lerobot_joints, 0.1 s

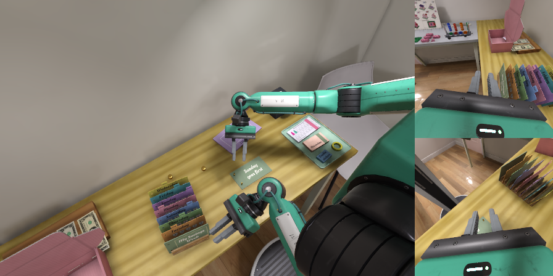R joints 41 11 -59 68 -90 89 -95, 494 50 158, -56 52 -64, 68 74 1, 26. L joints -23 -3 -21 122 -75 -103 -109, 311 301 208, 12 88 -45, 95 -23 -19, 18. Torso joints 845. Base. Camera 113 421 983, 51 -32 -80, -60 -80 -6
{"right_j1.pos": 41.3, "right_j2.pos": 11.0, "right_j3.pos": -58.6, "right_j4.pos": 67.8, "right_j5.pos": -90.0, "right_j6.pos": 89.0, "right_j7.pos": -95.3, "right_grip.pos": 23, "left_j1.pos": -22.8, "left_j2.pos": -2.8, "left_j3.pos": -20.9, "left_j4.pos": 122.0, "left_j5.pos": -75.3, "left_j6.pos": -102.5, "left_j7.pos": -108.8, "left_grip.pos": 17, "t1.pos": 845.2, "forward.pos": 0.0, "left.pos": 0.0, "turn_left.pos": 0.0}

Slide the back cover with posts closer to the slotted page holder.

{"right_j1.pos": 39.5, "right_j2.pos": 9.6, "right_j3.pos": -60.1, "right_j4.pos": 63.4, "right_j5.pos": -91.1, "right_j6.pos": 86.7, "right_j7.pos": -99.8, "right_grip.pos": 23, "left_j1.pos": -22.8, "left_j2.pos": -2.8, "left_j3.pos": -20.8, "left_j4.pos": 122.0, "left_j5.pos": -75.3, "left_j6.pos": -102.5, "left_j7.pos": -108.8, "left_grip.pos": 17, "t1.pos": 845.2, "forward.pos": 0.0, "left.pos": 0.1, "turn_left.pos": 0.0}
